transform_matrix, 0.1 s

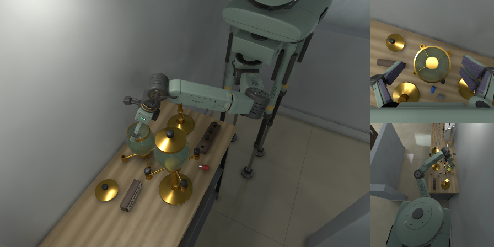R 808 -180 202, 19 -39 -90, -89 -45 0, 120. Base. Camera 1170 336 922, -52 -40 -76, -60 80 -1
matrix: 0.403 -0.895 0.192 0.808 -0.806 -0.446 -0.390 -0.180 0.434 0.003 -0.901 0.202; gripper: 0.120
base: 0.000 0.000 0.000

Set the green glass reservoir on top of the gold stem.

matrix: 0.404 -0.894 0.192 0.808 -0.805 -0.447 -0.390 -0.180 0.435 0.003 -0.900 0.185; gripper: 0.082
